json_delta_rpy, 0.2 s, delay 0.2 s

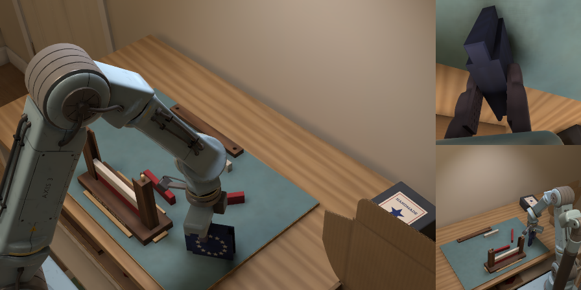R 440 -71 83, 0 0 -100, 83 56 0, 24. Camera -36 -721 1026, 46 58 -67, 75 -66 -6

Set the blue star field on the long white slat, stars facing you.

{"arm": {"position": {"x": 2.5, "y": 3.5, "z": 19.0}, "rotation": {"roll": 0.0, "pitch": 0.0, "yaw": -0.5}, "grip": 0.00}}
